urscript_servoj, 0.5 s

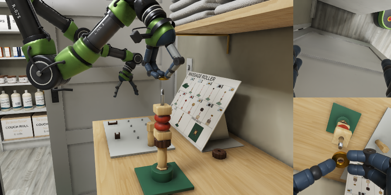R joints 35 12 121 -24 -97 -146, 443 -516 305, 9 -1 -100, -22 98 -3, 15, tips 0 -18 129, 12 15 131, -12 15 130. L joints 2 48 28 -1 -116 -2, 637 241 107, 0 0 -100, -100 0 0, 126, tips 0 75 145, 12 -74 147, -12 -74 147. Torso joints 816. Base. Camera 141 -995 378, 45 87 -22, 89 -46 -1
servoj([0.6026, 0.2128, 2.1120, -0.4189, -1.6852, -2.5505]) # right
rq_move(224) # right
set_thumb([0.000, -0.018, 0.129]) # right
set_index([0.012, 0.015, 0.131]) # right
set_middle([-0.012, 0.015, 0.130]) # right
servoj([0.0327, 0.8292, 0.4949, -0.0244, -2.0214, -0.0371]) # left
rq_move(0) # left
set_thumb([0.000, 0.075, 0.145]) # left
set_index([0.012, -0.074, 0.147]) # left
set_middle([-0.012, -0.074, 0.147]) # left
set_torso([0.816])
set_base([0.000, 0.000, 0.0000])

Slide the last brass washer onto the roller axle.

servoj([0.5864, 0.1921, 2.0718, -0.4674, -1.6505, -2.5563]) # right
rq_move(254) # right
set_thumb([0.000, -0.014, 0.126]) # right
set_index([0.012, 0.011, 0.129]) # right
set_middle([-0.012, 0.012, 0.129]) # right
servoj([0.0327, 0.8288, 0.4958, -0.0244, -2.0219, -0.0371]) # left
set_base([0.000, 0.000, 0.0005])
